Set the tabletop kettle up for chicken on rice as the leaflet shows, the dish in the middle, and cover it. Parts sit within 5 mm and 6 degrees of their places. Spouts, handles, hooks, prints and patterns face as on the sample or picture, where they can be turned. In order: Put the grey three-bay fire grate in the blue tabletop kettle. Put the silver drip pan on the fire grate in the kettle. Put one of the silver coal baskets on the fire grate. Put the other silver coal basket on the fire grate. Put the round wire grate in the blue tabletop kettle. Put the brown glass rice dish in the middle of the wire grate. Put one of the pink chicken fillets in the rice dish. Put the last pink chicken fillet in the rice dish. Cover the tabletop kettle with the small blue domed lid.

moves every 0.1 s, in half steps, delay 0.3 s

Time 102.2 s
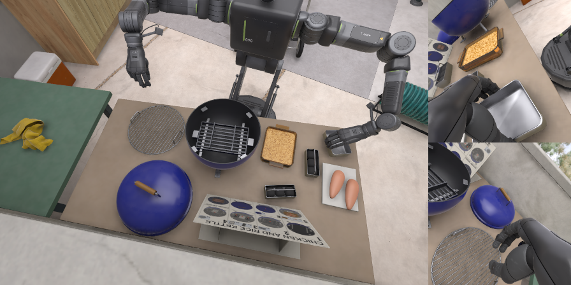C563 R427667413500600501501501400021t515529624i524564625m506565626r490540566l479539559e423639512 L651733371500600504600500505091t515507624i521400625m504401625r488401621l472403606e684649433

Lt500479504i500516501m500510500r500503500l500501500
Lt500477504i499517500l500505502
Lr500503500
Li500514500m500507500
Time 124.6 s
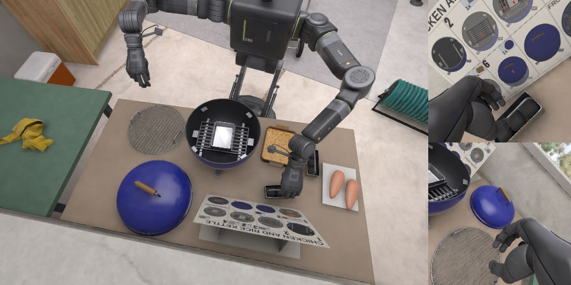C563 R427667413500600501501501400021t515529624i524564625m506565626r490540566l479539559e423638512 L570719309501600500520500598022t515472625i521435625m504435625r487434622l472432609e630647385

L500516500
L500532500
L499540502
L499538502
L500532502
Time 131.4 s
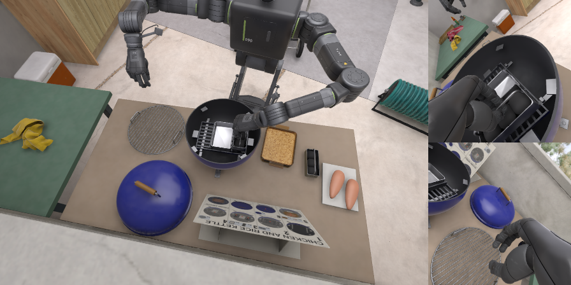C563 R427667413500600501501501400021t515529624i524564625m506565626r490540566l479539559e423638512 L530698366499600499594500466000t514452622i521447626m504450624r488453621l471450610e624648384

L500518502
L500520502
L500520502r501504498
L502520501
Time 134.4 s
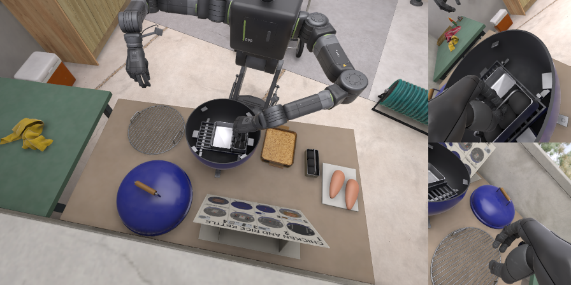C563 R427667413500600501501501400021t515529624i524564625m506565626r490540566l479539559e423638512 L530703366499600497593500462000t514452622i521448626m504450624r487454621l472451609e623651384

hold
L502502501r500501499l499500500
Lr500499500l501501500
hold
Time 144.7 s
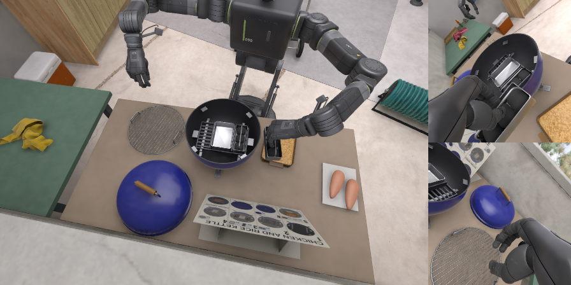C563 R427667413500600501501501400021t515529624i524564625m506565626r490540566l479539559e423638512 L558676346499600499593500463000t516450621i516443626m504451624r488452621l472450609e634640387

hold
L502502501
hold
L502500501
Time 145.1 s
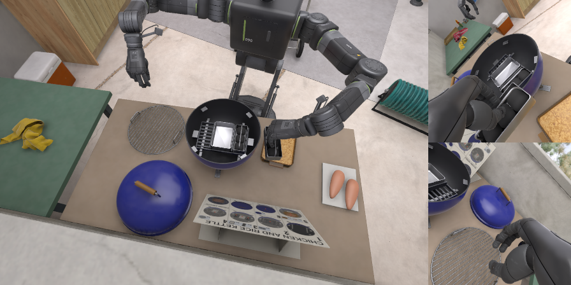C563 R427667413500600501501501400021t515529624i524564625m506565626r490540566l479539559e423638512 L558676346499600499593501462000t516450621i516443626m504451624r488452621l472450609e634640387

hold
hold
B500498500
B500491500
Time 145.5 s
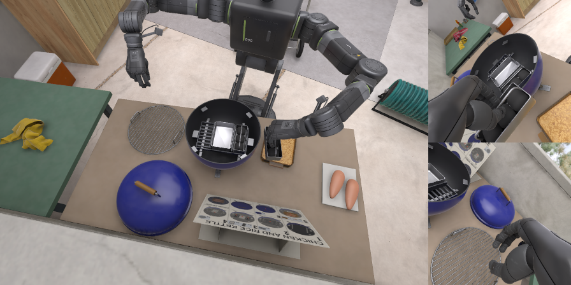C563 R427667413500600501501501400021t515529624i524564625m506565626r490540566l479539559e423638512 L558676346499600499593501462000t516450621i516443626m504451624r488452621l472450609e634640387

B500480500
B500469500
B500459499
B500452499
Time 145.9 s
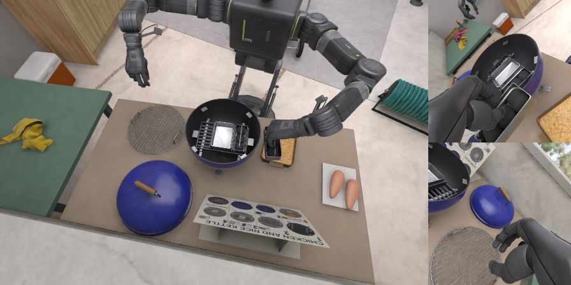C563 R424667414500600501501501400021t515529624i524564625m506565626r490540566l479539559e419638513 L556676347499600499593501463000t516450621i516443626m504451624r488452621l472450609e630640388

B500446499
B499442500
B499440500
B500440499
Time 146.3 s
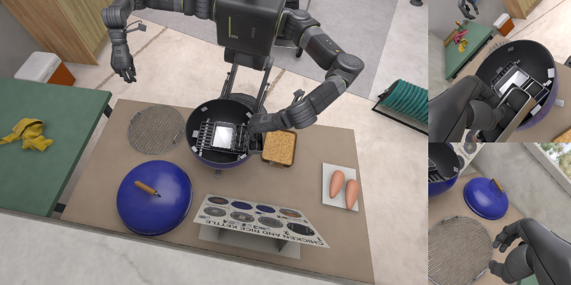C563 R405667422500600501500501400021t515529624i524564625m506565626r490540566l479539559e400638521 L536676355499600499593501462000t516450621i516443626m504451624r488452621l472450609e611640396

B500441499
B500444499
B499450500
B499458500
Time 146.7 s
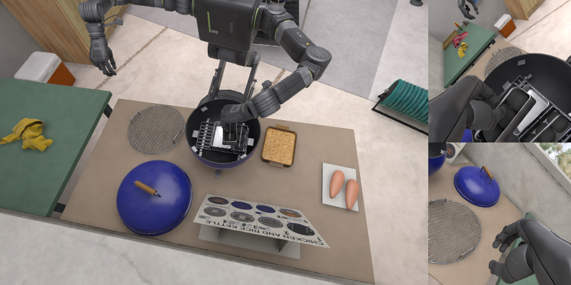C563 R377667434500600501500501400021t515529624i524564625m506565626r490540566l479539559e376638532 L508676366499600499593500462000t516450621i516443626m504451624r488452621l472450609e586640406

B500466500
B500476499
B500486499
hold
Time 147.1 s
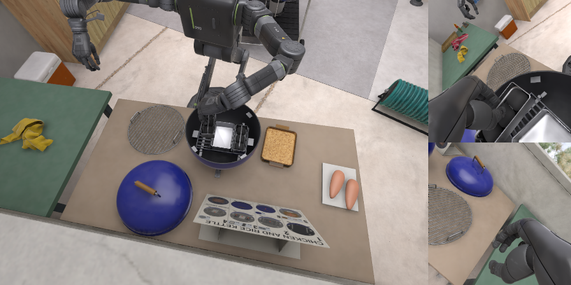C563 R360667441500600500500500400021t515529624i524564625m506565626r490540566l479539559e358638539 L491676373499600499592500462000t516450621i516443626m504451624r488452621l472450609e568640413

hold
hold
hold
hold
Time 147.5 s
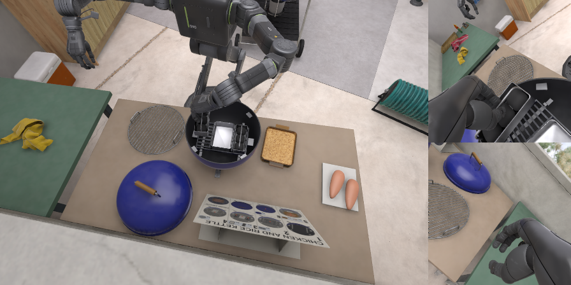C563 R359667442500600501500501400021t515529624i524564625m506565626r490540566l479539559e355638541 L490676374499600499592501462000t516450621i516443626m504451624r488452621l472450609e565640414

hold
hold
L502516501500504500500
L502534501500510500500
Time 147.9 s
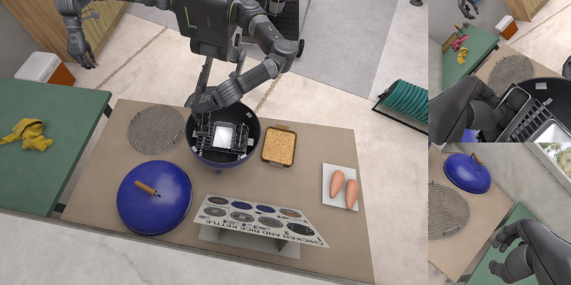C563 R359667442500600501500501400021t515529624i524564625m506565626r490540566l479539559e355638541 L489676374499600499592500462000t516450621i516443626m504451624r488452621l472450609e565640414

L502560501498514499500
L502574500498518499500
L502570500
L502552501
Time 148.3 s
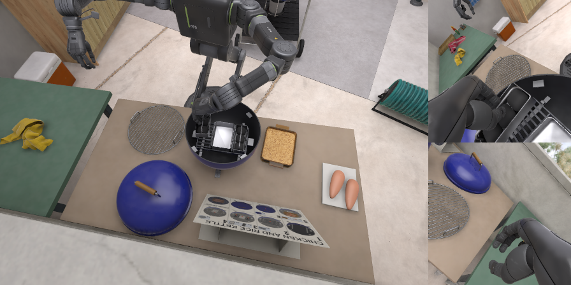C563 R359667442500600501500501400021t515529624i524564625m506565626r490540566l479539559e355638541 L490685374500600498590500455000t516450621i516443626m504451624r488452621l472450609e564643414

L502526501
hold
hold
hold
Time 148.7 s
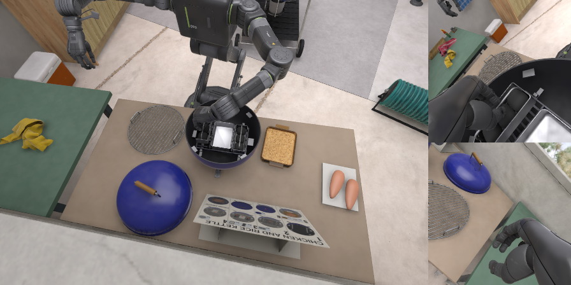C563 R359667442500600501500501400021t515529624i524564625m506565626r490540566l479539559e355638541 L490694374500600499588499452000t516450621i516443626m504451624r488452621l472450609e563649414

hold
hold
hold
hold
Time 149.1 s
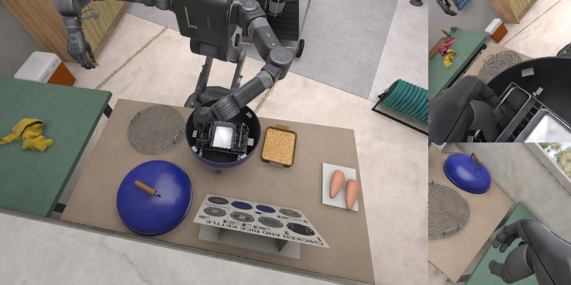C563 R359667442500600501500501400021t515529624i524564625m506565626r490540566l479539559e355638541 L490694373500600498588499452000t516450621i516443626m504451624r488452621l472450609e563649414

L500510500500502500500e498498500
L500520500e498502500
L500522500e498506500
L500516502
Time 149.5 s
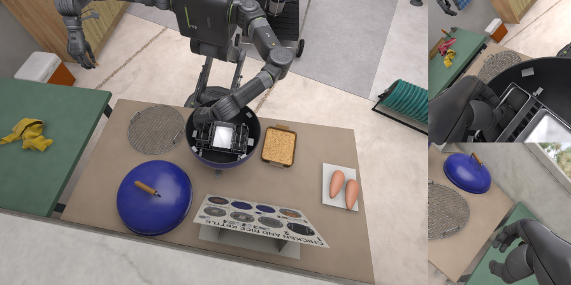C563 R359667442500600501500501400021t515529624i524564625m506565626r490540566l479539559e355638541 L490695373500600498588499452000t516450621i516443626m504451624r488452621l472450609e563649413

L500512502
L500512502
L500516502
L500518502
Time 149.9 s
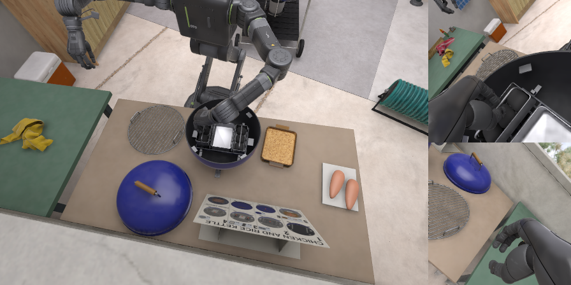C563 R359667442500600501500501400021t515529624i524564625m506565626r490540566l479539559e355638541 L490698373500600498587499451000t516450621i516443626m504451624r488452621l472450609e563650413

L500520502
L500520502
L502522500
L502520500
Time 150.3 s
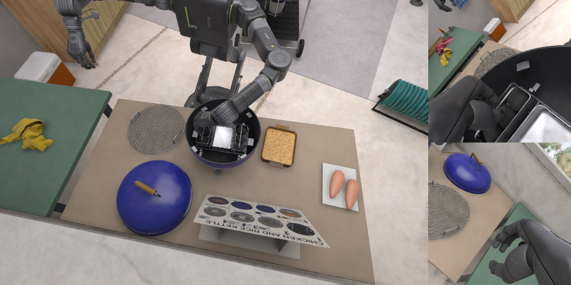C563 R359667442500600501500501400021t515529624i524564625m506565626r490540566l479539559e355638541 L489703373500600498587499451000t516450621i516443626m504451624r488452621l472450609e563652414

L500514502r500501499
hold
hold
L499496502
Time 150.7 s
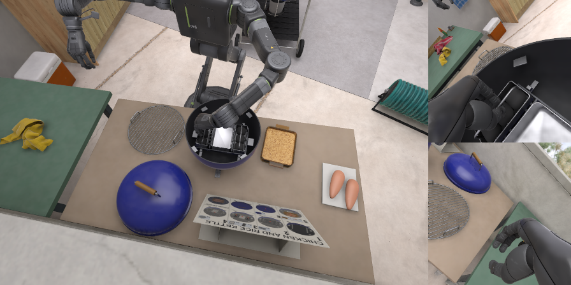C563 R359667442500600501500501400021t515529624i524564625m506565626r490540566l479539559e355638541 L490705373499600498587500452000t517450622i516443626m504452623r488454620l472450609e563653414

L499484502
L498472500
L500464500
L502464501e502478500
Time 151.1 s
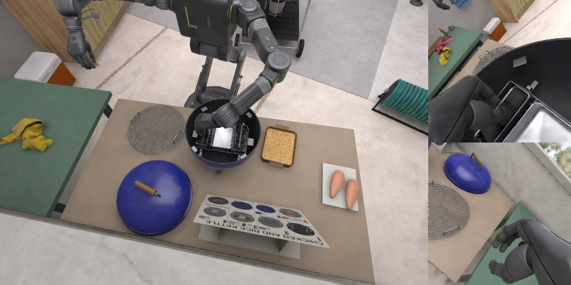C563 R358667442500600501500501400021t515529624i524564625m506565626r490540566l479539559e355638541 L489704373500600499587499451000t517450621i516443626m504452623r488453620l472450609e563653414

L502472501
L502482501
hold
hold
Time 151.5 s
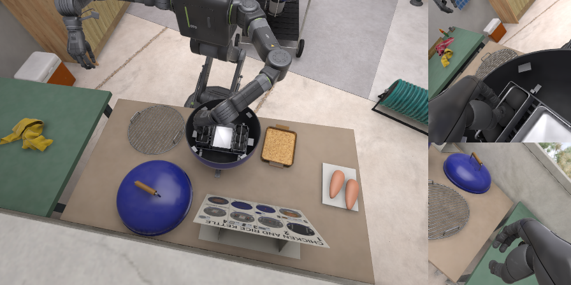C563 R358667442500600501500501400021t515529624i524564625m506565626r490540566l479539559e355638541 L489697373500600498587499451000t517450621i516443626m504452623r488453620l472450609e563650413

hold
L504504499498504500500
L506508499498508500500
L506510499
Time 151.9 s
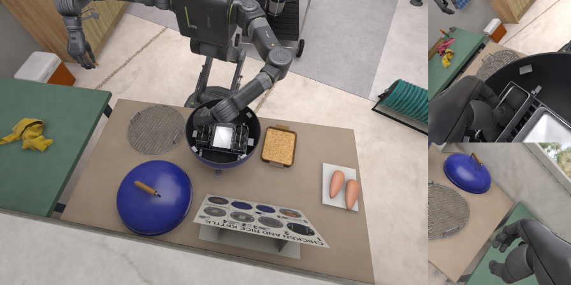C563 R359667442500600501500501400021t515529624i524564625m506565626r490540566l479539559e355638541 L490697373500600498587499451000t517449621i516443626m504452623r488453620l472450609e563649413

L502512500
L500514502
L500518502
L500520502
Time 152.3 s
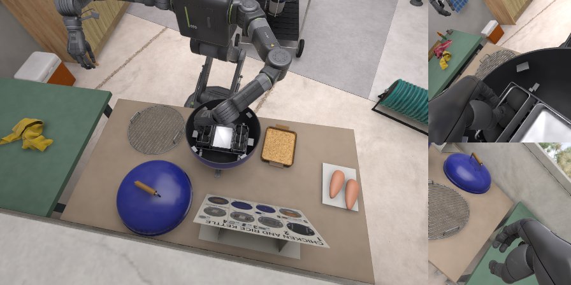C563 R359667442500600501500501400021t515529624i524564625m506565626r490540566l479539559e355638541 L490700373500600498586499448000t517449621i516443626m504452623r488453620l472450609e562650413

L500522500
L498524500
L500522502
L500514502
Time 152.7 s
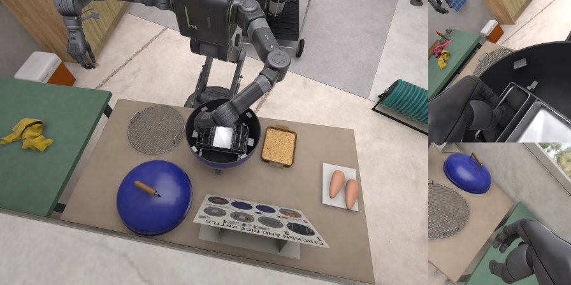C563 R359667442500600501500501400021t515529624i524564625m506565626r490540566l479539559e355638541 L490704373500600498586499448000t517449621i516443626m504452623r488453620l472450609e562652413

hold
hold
L500502502500498500500t502483491i503517493m500503498
L500502502500496500500t500494498i501505499m500501500
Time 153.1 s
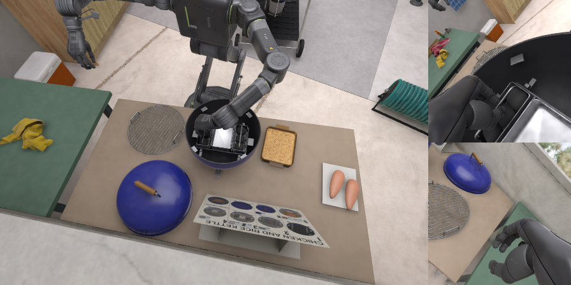C563 R359667442500600501500501400021t515529624i524564625m506565626r490540566l479539559e355638541 L490706373500600498586499448000t517449621i516442626m504452623r488453620l472450609e562654413

L499500502500494500500t500501500i499500500m500499500r500499500l500499500
L499500502500494500500t500501500i499499500m500498500r500498500l500498500
L499496502t500502500i499499500m500498500r500497500l500497500
L500490502500498500500t499505500i500498499m500494500r500494501l500495500
L500482502t499514502i501494499m500493501r500486501l500487500
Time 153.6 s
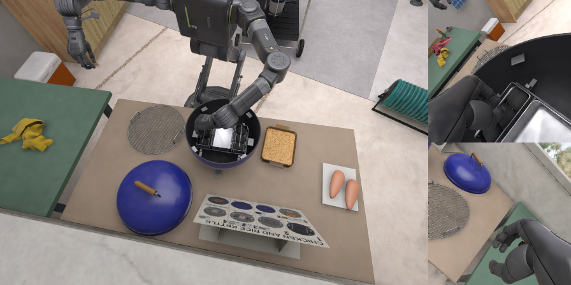C563 R359667442500600501500501400021t515529624i524564625m506565626r490540566l479539559e355638541 L489706373500600498587499451000t517451622i516440627m504452623r488452620l472449609e563654414

L500476502t498517503i502493500m500487502r499488501l500490500
L500464500t499514502i504497499m500489501r500491501l499490500e502478500
L502456500t499508501m500490501r500495501l500494500
L502454500m500496501
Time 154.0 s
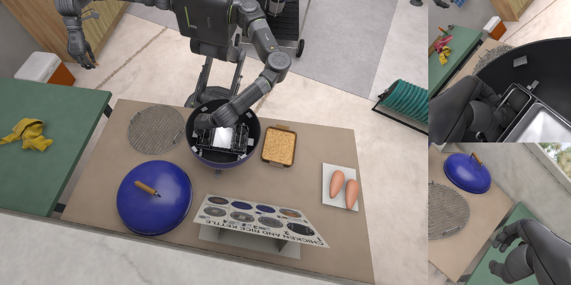C563 R359667442500600501500501400021t515529624i524564625m506565626r490540566l479539559e355638541 L489703373500600498588499452009t516463623i517435626m504443624r488440621l472438609e563653414

L500458502i501501500r500498500l501499500
L500474502t500501500m500501500
hold
hold
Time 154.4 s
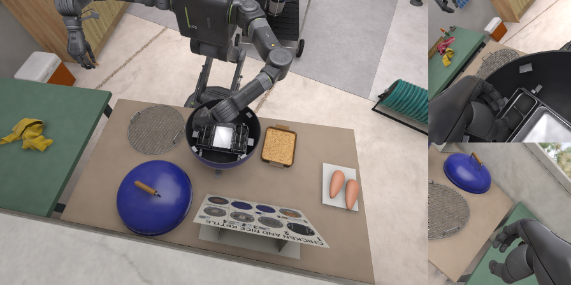C563 R359667442500600501500501400021t515529624i524564625m506565626r490540566l479539559e355638541 L489696373500600498588499452021t515470624i520435625m504434625r488436622l472433609e563648413

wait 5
Rt499498501i500504501
Rt499484503i500521501m501511501r500501504l500499501
Rt499461498i500543495m500532499r499507527l500500517
Rt500446487i499555484m499553489r496544548l497519540
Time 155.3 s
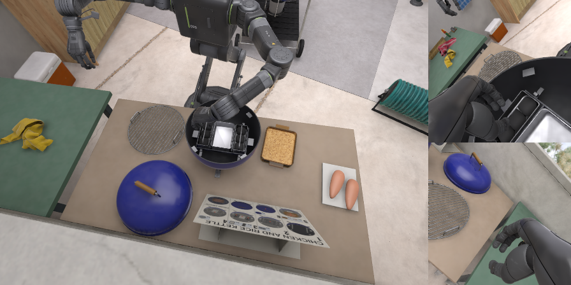C563 R359667442500600501500501400021t515528624i524564625m506565626r490540566l479539559e355638541 L489694373500600498588499452020t515471624i521436625m504435625r488435621l473433609e563648413

Rt498454482i497539484m498547485r495577537l492561539
Rt500472483i497520489m498534484r497577511l488582508
Ri498510493r501549491l494562487
Rt501496495r503519492l499530480
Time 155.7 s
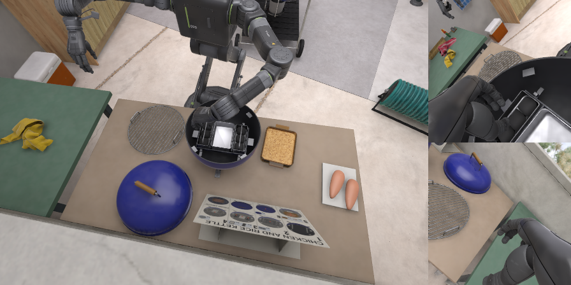C563 R359667442500600501500501400096t514475616i523620614m505615618r485579615l476559601e355638541 L489694373500600498588499452020t515471624i521436625m504435625r488435621l473433609e563648413

Rt501498498r502508495
R504504499500496500500t501504505i500494506m500493506r502496505l503494506 L498498500500496500500t500502500i500498500m500499500r500498500l500498500
R509514494502490500500t500511510i500488510m500487510r500489509l502490510 L492492502500490500500
R516528488506482499500t500511509i500487510m500487510r500489509l502489510 L486486503500480500500
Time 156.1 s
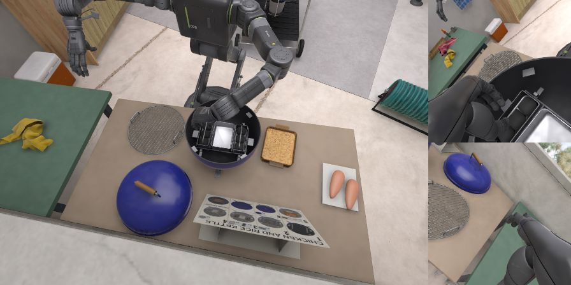C563 R359667442500600501500501400096t515464606i521629607m504630609r487628606l469622587e355638541 L489694373500600498588499452020t515471624i521436625m504435625r488435621l473433609e563648413

R524540482510474500500t500511506i500486509m500487508r500488508l500489508 L479480505500470500500
R529548476511466502500t500507503i500487508m500487507r500488507l500490508 L472476505500464500500
R531554474511464502500t500504502i500488506m500488505r500488506l500490507 L468476506500462500500e509478504
R533556473511462502500t500503502i500487504m500489503r500489503l501491506 L468478506500460500500e507478502
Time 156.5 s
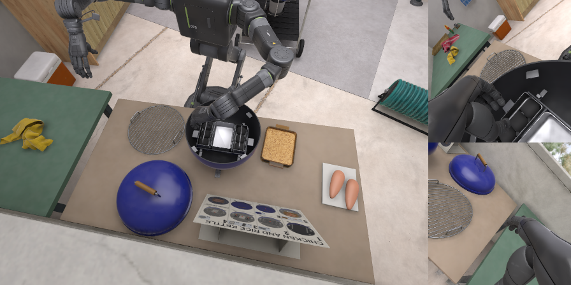C563 R361671440500600503509503400096t515474615i521618617m504618619r487618614l472612596e355639537 L487692374500600498592499461024t515473624i521434625m504434625r488433621l473431609e565647414

R535556473513462501500t500504503i500488502m500490501r500490501l501493504 L467478506500460502500e505476503
R535556473513462501500t500507505i500491501m500489501r500489500l500493503 L464482505500460502500
R533556473511462503500t500508504i500490500m500487500r500487500l500491504 L464484505500460500500
R533556475509462504500t500511503i500488500m500488500r500487500l500492503 L463490507500460500500
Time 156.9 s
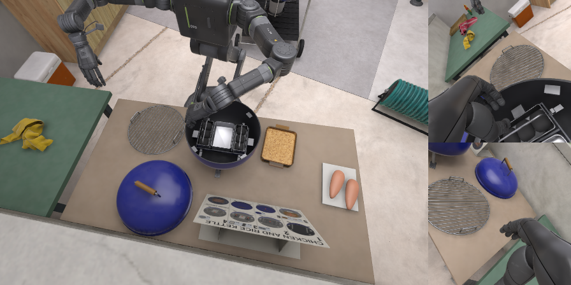C563 R367683434497599512537513408096t515482620i521599625m504601625r488602621l472599605e355639526 L480687375501600499600499490024t515473624i521434625m504434625r488433621l473431609e566643414

R533554475510462506500t500512502i500489500m500488500r500487500l500491502 L461492508498460500500
R535554475510464506500t500510501i500488500m500488500r500487500l500488501 L461494508499460502500
R535556475510464508500t500511500i500488500m500488500r500488500l500488500e519512434 L461496508500460502500
R533556475510462508500t500512500i500488500m500488500r500488500l500490500e521510435 L461498508500458500500e471470499
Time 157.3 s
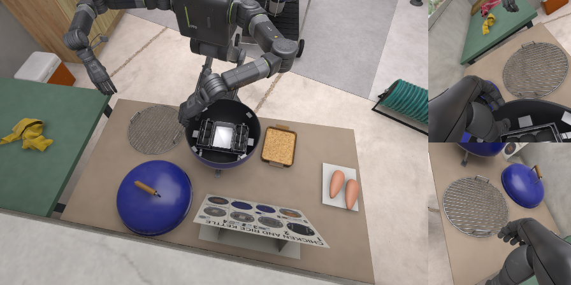C563 R374695429490598518559521422076t515494624i521585625m504586625r488586621l472588609e357642514 L472684375501600499598499518024t515473624i521434625m504434625r488433621l473431609e564638414

R533554475508462508500t500512500i500489500m500489500r500489500l500490500e525516434 L461500508500458500500e470468495
R533554475508462508500t500512500i500494500m500495500r500496500l500496500e526518440 L463502507500460500500e465472500
R535556475506462509500t500512500i500496500m500496500r500497500l500496500e530520439 L465506507500460502500
R534554477506464509500t500512500l500498500 L467508508500458500500
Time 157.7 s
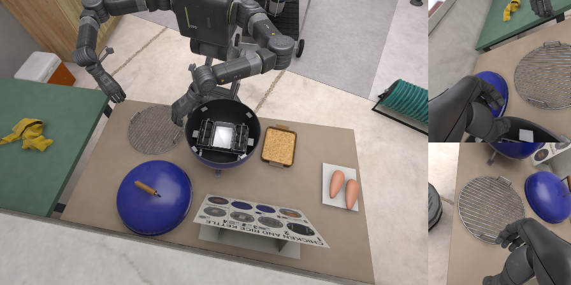C563 R380706424480596521576529442048t515508624i521570626m504571625r488570621l472574610e361645501 L464684377501600499589499545024t515473624i521434625m504434625r488433621l473431609e559633414

R530552480506466509500t500512500 L471508507500458500500
R525548486504472507500t500507499i500495499m500497499 L471512507500460500500
R516544490501484504500t500502500i500499500m499500500 L472514505499460502500
R507532496500494502500t500502500i500499500m500499500 L474516504498460500500
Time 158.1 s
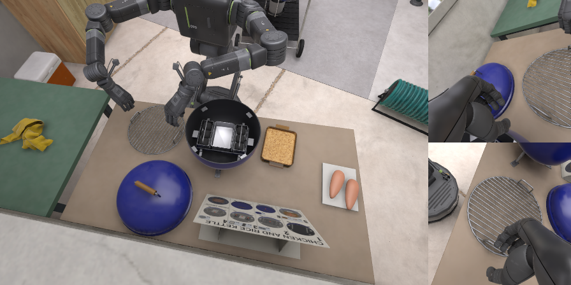C563 R386717419469593520586536465029t515522625i521567626m505567625r488567621l472570610e368649489 L457685378501600500573499568024t515473624i521434625m504434625r488433621l473431609e551629413

Rt501510498i500497499m500498500 L479518505500460500500
Rt500502500i500502500m500501500 L481520505500460500500
Rm500501500 L483524504500458500500e447500501
L484526504500460500500e449502502
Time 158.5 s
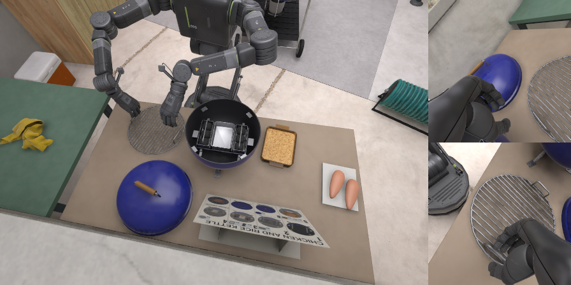C563 R388724417466592518588538472024t515526624i521565625m504566625r488567621l472570610e370652486 L452688378501600500554500584024t515473624i521434625m504434625r488433621l473431609e542628412

R500500502 L486528503500460500500e449508502
L489528505499460502500e453508503
L491534504498460500500
L492532502500460500500
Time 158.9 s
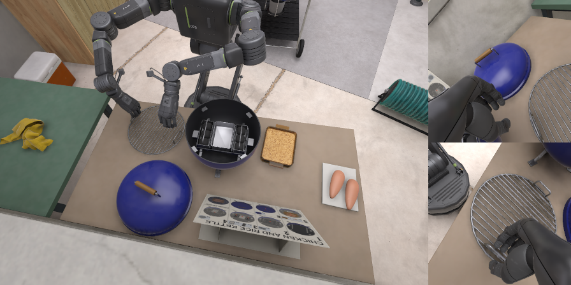C563 R388723417466592518588538472023t515528624i521566625m504566625r488567621l472570610e370652486 L449693379501600500529499596024t515473624i521434625m504434625r488433621l473431609e532629412

L495536503500460500500
L497538503500460500500
L499540502498460500500
L500542502498460500500
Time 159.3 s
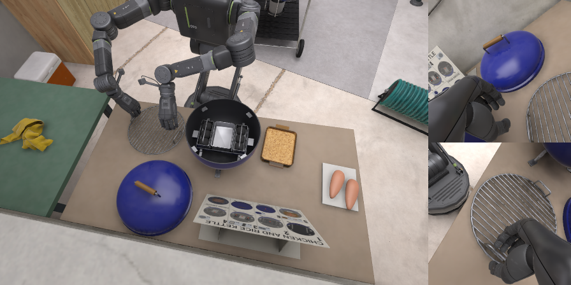C563 R388724417466592518588538472024t515528624i521566625m504566625r488567621l472570610e370652486 L447700379500600500501500600024t515473624i521434625m504434625r488433621l473431609e522632413

L502542501500460500500
L502542501500460500500e455532511
L500542502500460500500e458530514
L500542502498460500500e461532516
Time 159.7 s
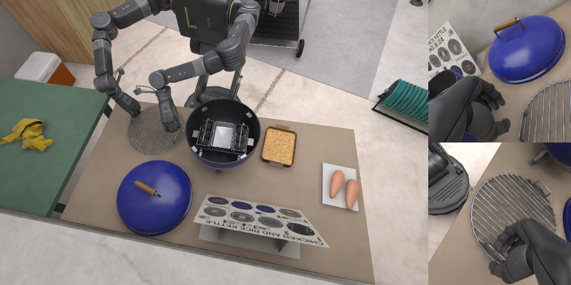C563 R388724417466592518588538472024t515528624i521566625m504566625r488567621l472570610e370652486 L446708379500600500473500596024t515473624i521434625m504434625r488433621l473431609e514639415

L502538501498462500500
L502538501500472500500
L502540501500484500500
L500532502500494500500
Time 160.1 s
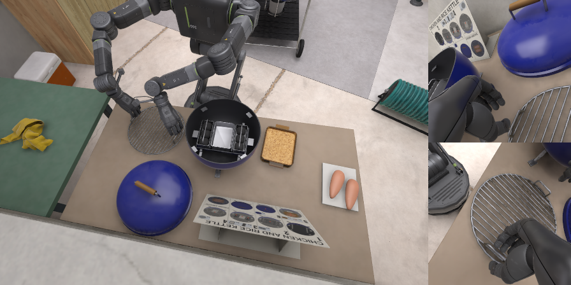C563 R388724417466592518588538472024t515528624i521566625m504566625r488567621l472570610e370652486 L446717379500600500447500585024t515473624i521434625m504434625r488433621l473431609e506645417

hold
hold
hold
L502500500
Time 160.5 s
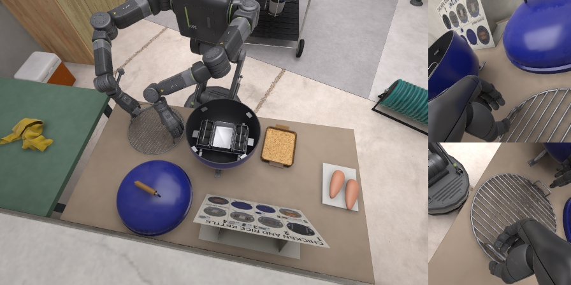C563 R388724417466592518588538472024t515528624i521566625m504566625r488567621l472570610e370652486 L446724379500600500438500578024t515473624i521434625m504434625r488433621l473431609e503650419

hold
R502498501
R503498503
hold
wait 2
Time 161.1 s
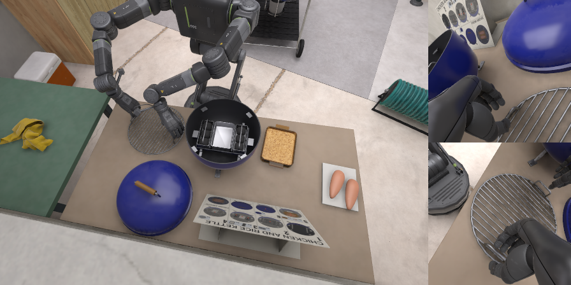C563 R388723418466592518588538472024t515528624i521566625m504566625r488567621l472570610e370652486 L446724379500600500438500579024t515473624i521434625m504434625r488433621l473431609e503650419

R502516500 L502514501
R504532499 L503530503
R504540501 L503540503
R504538501498500500500 L502538501e499536504
R502532501 L502532501e501536504
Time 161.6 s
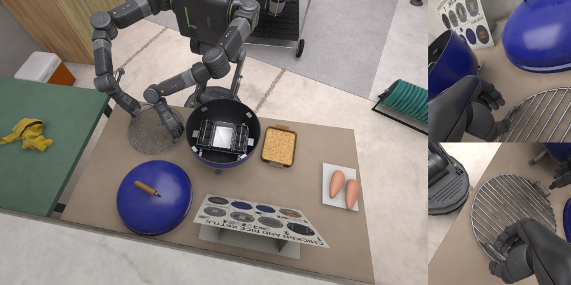C563 R388725418466592518588538472024t515528624i521566625m504566625r488567621l472570610e371654486 L446726379500600500438500579024t515473624i521434625m504434625r488433621l473431609e503652419

R502526501 L502524501e501530504
R502514500 L500514502
hold
R500500502
